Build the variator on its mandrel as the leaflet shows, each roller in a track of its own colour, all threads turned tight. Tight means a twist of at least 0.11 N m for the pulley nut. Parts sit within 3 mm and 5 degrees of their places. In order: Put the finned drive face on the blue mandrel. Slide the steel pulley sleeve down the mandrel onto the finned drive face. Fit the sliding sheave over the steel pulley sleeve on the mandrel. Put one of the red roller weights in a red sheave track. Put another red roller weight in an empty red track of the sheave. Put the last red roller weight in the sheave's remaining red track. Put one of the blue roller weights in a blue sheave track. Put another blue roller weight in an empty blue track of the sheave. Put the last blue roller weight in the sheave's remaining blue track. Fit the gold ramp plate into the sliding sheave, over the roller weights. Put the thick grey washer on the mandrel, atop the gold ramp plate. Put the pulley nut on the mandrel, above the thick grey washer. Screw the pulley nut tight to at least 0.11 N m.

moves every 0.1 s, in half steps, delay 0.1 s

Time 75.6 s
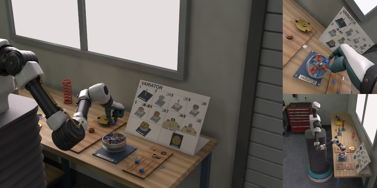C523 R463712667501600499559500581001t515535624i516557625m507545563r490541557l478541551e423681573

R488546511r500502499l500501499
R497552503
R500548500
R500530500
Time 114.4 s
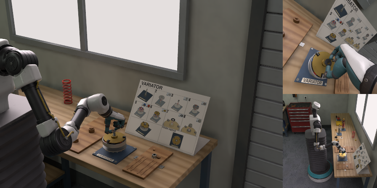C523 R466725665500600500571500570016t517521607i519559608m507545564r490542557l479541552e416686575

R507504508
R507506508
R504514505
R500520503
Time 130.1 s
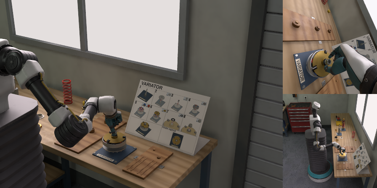C523 R465725664523597506476500597019t515524625i516570626m506543574r490540566l479539560e438663565

R500498497506420492500
R502496499506422495500
R503496497503418497500
R503496500502410499500
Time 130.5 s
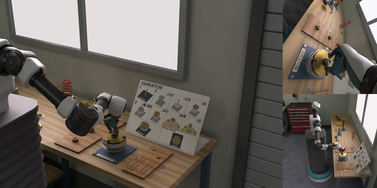C523 R465725664522595521429500570019t515524625i516570626m506543574r490540566l479539560e445658569

R501496502501418502500
R497496503501450502500
hold
hold
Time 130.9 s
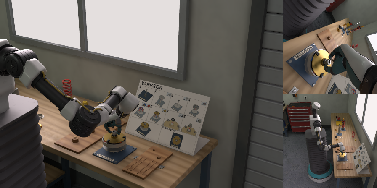C523 R465725664510595530406500533019t515524625i516570626m506543574r490540566l479539560e444665579

hold
Rt499506500i499495500
hold
R498498501500498500500t500506500i500494500
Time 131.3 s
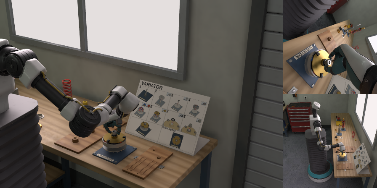C523 R465724664510595530406500533015t515526625i515568626m506543574r490540566l479539560e444665579

R498496501500504500500t500506500i500494500
R497498503500534500500t500501500i500494500
R494498502499568498500t500500499
R494498502497586500500t501510497i502491497m500500499r500500499l500500499
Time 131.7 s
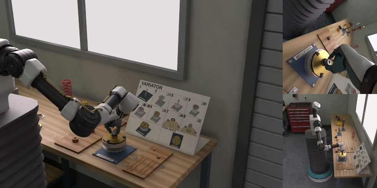C523 R466725665514595527411500546010t515529625i515563626m506544574r490540566l479539560e445661573

R495496504497586503500t502518494i503484494m500500497r500500497l500500497
R497498505497582505500t503524492i504478491l501500497
R497496508498580507500m500500497r500500497
R498496507496584511500m500500497r500500497l501501498
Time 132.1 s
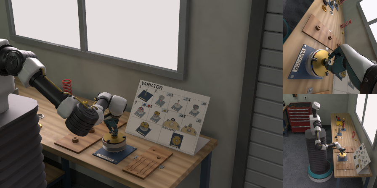C523 R465725664523596514449500586007t514531624i516563626m506544571r490540563l479539557e441660565

R501496507498588515500m500500497l501500498
R502496506499594520500m500500497r500500497l500500498
R504496505501602526500m500500497r500500497l500500498
R505496503507612529500
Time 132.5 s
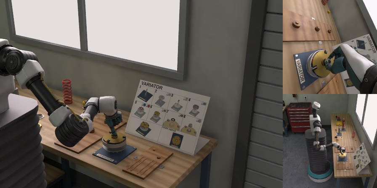C523 R465725665515599500508499600007t515531624i516563626m506544568r490540560l479539554e429673567

R507496499514616531500t503521493m500500497r500501497l500501498
R505496496519616528500
R503496495525618523500
R501498492527618516500m500501498r500501499l500501499
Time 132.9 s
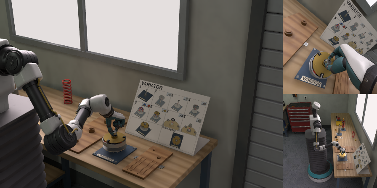C523 R466725665495600506575500566007t515532624i516563626m506544565r490541557l479540552e416685573

R498498491528620510500
R495498494524620503500
R492498497520622498500r499501499l500501499
R490496498513602497500
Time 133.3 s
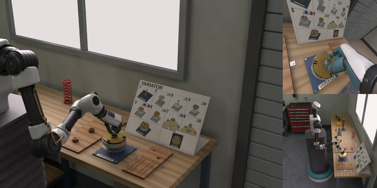C523 R466725665503596526600500490008t516531624i516563626m506545563r490541557l478541551e396697590

R493496498506558498500
hold
R497496497499502498500
hold
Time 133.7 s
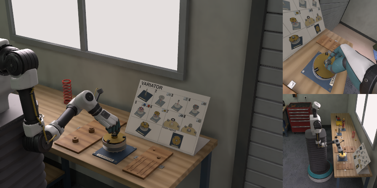C523 R466725665514595528590500456007t516532624i516563626m506545563r490542556l478542551e391699598

hold
Rt501516495i502482494r500501500
Rt500506498i500493498
Rt500499500i500501500r500499500
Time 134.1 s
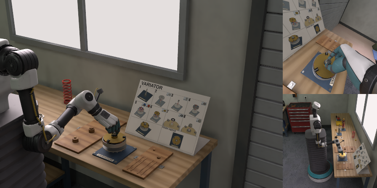C523 R466725665514595527589499455008t516532624i516563626m506545563r490542556l478542551e391699599

R499496498498490501500t500497500i501503500r500499500
R503496497494452502500t500495500i501504500
R507496499490410504500t499492500i500506500m500499505r500498502l500499501
R507496502483384502500t499495500i499504500m500498507r500499506l501498505
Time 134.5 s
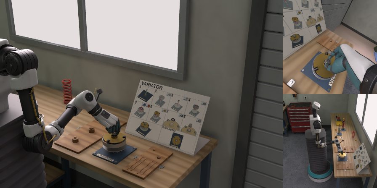C523 R466725664508596527596500473014t516528624i516567626m506545563r490542556l478542551e396697589

R504494507477378499500m500498508r500499505l500498504
R501494510474378491500i499500499m500500506l501498506
R498494513473378484500r500501504
R494496511473378476500i500499500m500500502l501499504
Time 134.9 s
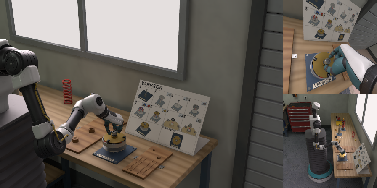C523 R466725664494599511586500550018t516524624i515571625m506543572r490540561l478539556e416685573

R492496509478380472500m500500502r500501503
R491496505484382469500r500500502
R491496502491384468500
R494496500498394473500r500499501
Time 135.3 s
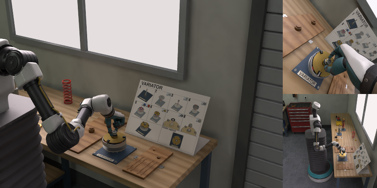C523 R465725665511599497524500597018t516524624i515570626m506543574r490541565l479539559e429674567

R496496498503402476500
R496498498505410482500
R499498498505414488500
R502498499503418492500
